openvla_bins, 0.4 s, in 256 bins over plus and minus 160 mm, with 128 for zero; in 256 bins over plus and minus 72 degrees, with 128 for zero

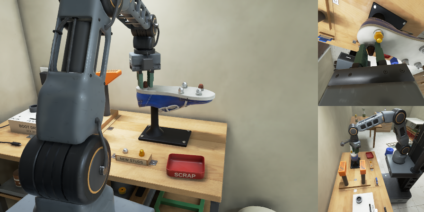R -47 -79 841, 0 93 38, 96 -11 27, 23. Base. Camera 1203, -1 -92 -39

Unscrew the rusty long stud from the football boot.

129 128 128 128 128 128 5 128 128 128
